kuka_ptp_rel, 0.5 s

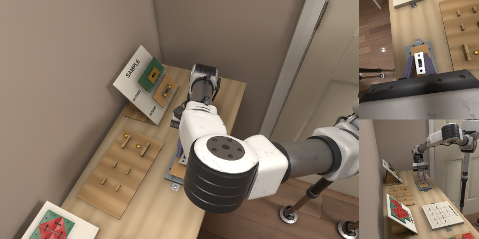R joints -39 111 106 125 -87 -107 15, 630 16 58, 10 67 -73, 99 -14 0, 23. Torso joints 566. Camera 520 345 715, 19 -55 -81, -97 -24 -6

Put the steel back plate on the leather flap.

PTP_REL {A1 0.35, A2 -0.71, A3 0.70, A4 -0.12, A5 0.25, A6 -0.05, A7 -1.11}
GRIP(18.1)
